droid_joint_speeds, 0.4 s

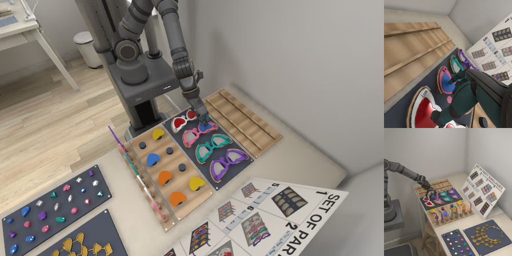R joints -80 34 -70 122 60 28 -35, 455 125 861, -15 -2 -99, 98 9 -15, 47, tips 13 -1 102, 13 80 103, 5 37 62. Torso joints 496. Base. Camera 830 -128 1434, -50 29 -82, 52 85 -2

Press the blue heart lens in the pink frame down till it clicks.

[0.14, 0.02, 0.17, 0.01, 0.11, -0.09, -0.11, 0.42, 0.000, 0.000, 0.000, 0.000, 0.000, 0.000, 0.000, 0.000, 0.000, -0.001, 0.000, 0.000, 0.000]
